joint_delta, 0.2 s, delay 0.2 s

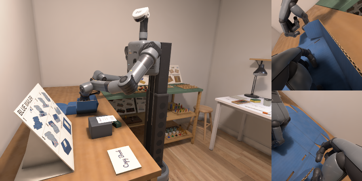R joints -15 22 -19 124 1 -61 22, 471 -221 55, 11 1 -99, 99 8 11, 4, tips 18 32 105, 25 61 104, 6 43 72, -13 40 64. L joints 41 32 -67 96 63 -48 -22, 477 -53 2, 0 -1 -100, -12 99 -1, 28, tips 17 -15 108, 27 -76 109, 6 -44 75, -13 -40 66. Torso joints 748. Base. Camera 551 1112 452, -37 -89 -25, -93 37 4

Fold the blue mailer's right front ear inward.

R417500505564468494515518t499488503i500511505m500501503r500500503 L497488490474494508494506t500501503i501490505m500500500r500500499 T499 B500500500
